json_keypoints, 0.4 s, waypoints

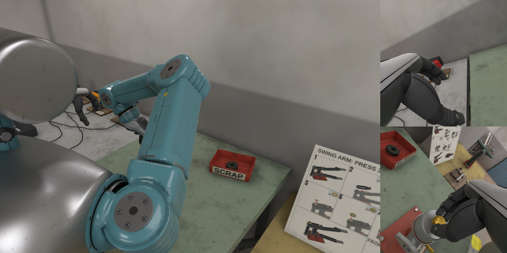R 460 -74 979, 0 0 -100, -16 -99 0, 16, tips 15 31 124, 21 62 125, 4 62 125. L 555 200 1042, 22 -24 -95, -97 -13 -19, 70, tips 16 -4 124, 22 -89 125, 4 -89 125. Base. Camera -172 -392 1460, 84 26 -47, 30 -95 1
{"right": {"points": [459.9, -73.9, 1099.0, 463.3, -56.4, 979.0, 457.6, -92.1, 979.1], "thumb": [15.5, 30.8, 124.4], "index": [21.2, 61.6, 125.0], "middle": [3.8, 62.1, 125.0]}, "left": {"points": [528.0, 228.8, 1155.8, 510.8, 194.0, 1033.6, 598.3, 205.8, 1051.1], "thumb": [15.7, -3.9, 124.4], "index": [21.6, -88.7, 125.3], "middle": [4.1, -89.3, 125.3]}, "base": [0.0, 0.0, 0.000]}

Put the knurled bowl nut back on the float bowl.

{"right": {"points": [459.9, -73.9, 1098.8, 458.2, -53.5, 978.7, 462.9, -94.8, 978.9], "thumb": [14.9, 27.7, 124.5], "index": [21.5, 64.8, 125.1], "middle": [3.8, 65.5, 125.1]}, "left": {"points": [528.5, 229.2, 1155.6, 510.6, 194.9, 1033.5, 598.3, 205.3, 1050.8], "thumb": [15.7, -3.4, 124.4], "index": [21.5, -88.9, 125.3], "middle": [4.2, -89.7, 125.3]}, "base": [-0.1, 0.5, 0.000]}
